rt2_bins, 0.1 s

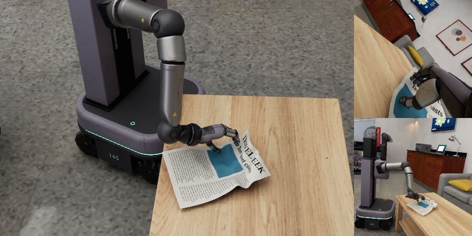R 516 -265 455, 36 32 -88, 58 66 47, 44, tips 12 13 104, 17 70 106, 3 69 106, -10 70 102. Camera 1108 -1379 1699, -42 61 -67, 85 53 -5

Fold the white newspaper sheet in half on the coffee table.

0 129 129 127 119 136 128 5 128 125 127 128 128 128 128 128 128 128 128 128
